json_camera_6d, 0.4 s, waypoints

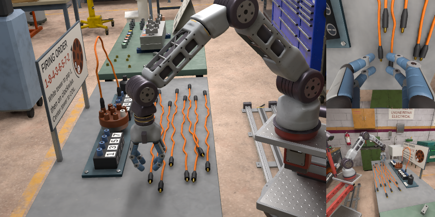R -45 174 1273, 7 90 43, 100 -4 -7, 25, tips 18 -20 147, 18 21 146, -18 20 147, -18 -20 147. Base. Camera 773, -8 -90 -43
{"arm": {"position": [-0.045, 0.174, 1.273], "rotation": [0.045, -0.436, 0.899, 0.997, -0.042, -0.070], "gripper": 0.025, "thumb": [0.018, -0.020, 0.147], "index": [0.018, 0.021, 0.146], "middle": [-0.018, 0.020, 0.147], "ring": [-0.018, -0.020, 0.147]}, "base": [0.000, 0.000, 0.000]}

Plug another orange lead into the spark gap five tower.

{"arm": {"position": [-0.041, 0.217, 1.310], "rotation": [0.028, -0.436, 0.899, 0.997, -0.050, -0.055], "gripper": 0.024, "thumb": [0.018, -0.020, 0.147], "index": [0.018, 0.021, 0.146], "middle": [-0.018, 0.021, 0.146], "ring": [-0.018, -0.020, 0.147]}, "base": [0.000, 0.000, 0.000]}
